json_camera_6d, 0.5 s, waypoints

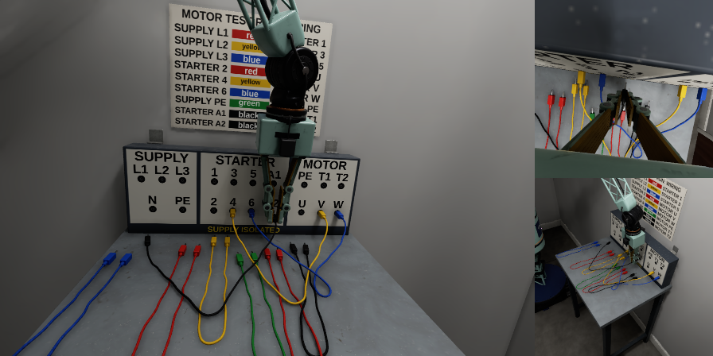R 19 88 677, -9 92 37, 99 4 14, 12. Base. Camera 337, 7 -97 -24
{"arm": {"position": [0.019, 0.088, 0.677], "rotation": [-0.111, -0.383, 0.917, 0.990, 0.039, 0.136], "gripper": 0.012}, "base": [0.000, 0.000, 0.000]}

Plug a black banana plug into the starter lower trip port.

{"arm": {"position": [0.017, 0.086, 0.686], "rotation": [-0.115, -0.339, 0.934, 0.990, 0.035, 0.135], "gripper": 0.000}, "base": [0.000, 0.000, 0.000]}
